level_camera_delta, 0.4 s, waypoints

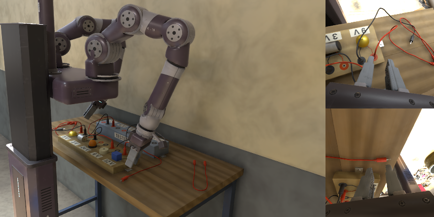R -96 451 948, -35 94 7, -37 -7 -93, 27. L -383 410 1395, -56 81 -17, -33 -4 94, 27. Base. Camera 1348, 1 25 97, 100 -5 0

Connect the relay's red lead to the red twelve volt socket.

R494499506493458508500 L447449577521468478500 B500500500
